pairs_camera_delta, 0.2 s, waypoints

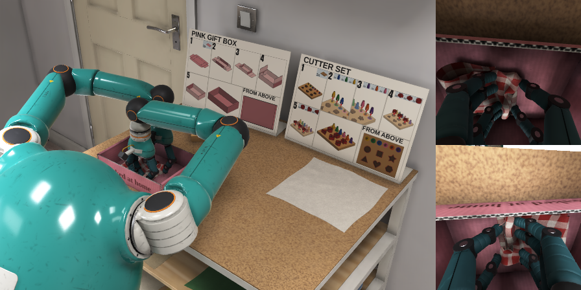R -226 96 1503, -3 82 57, -81 -36 47, 18, tips 0 -18 145, 12 17 147, -12 18 147. L -185 66 1551, -9 88 47, 81 34 -48, 36, tips 0 27 145, 12 -27 146, -12 -25 146. Base. Camera 897, 0 -85 -53

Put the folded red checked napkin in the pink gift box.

R: position x=-2 y=+1 z=+2 rotation rx=+0.0 ry=+0.0 rz=-0.1 grip=-9 thumb thumb_x=+0 thumb_y=+5 thumb_z=+0 index index_x=+0 index_y=-4 index_z=+0 middle middle_x=+0 middle_y=-5 middle_z=+0 | L: position x=-3 y=+1 z=+2 rotation rx=-0.4 ry=+0.1 rz=-0.1 grip=-8 thumb thumb_x=+0 thumb_y=-5 thumb_z=+0 index index_x=+0 index_y=+4 index_z=+0 middle middle_x=+0 middle_y=+4 middle_z=+0 | base forward=+0 left=+0 turn_left=+0.0
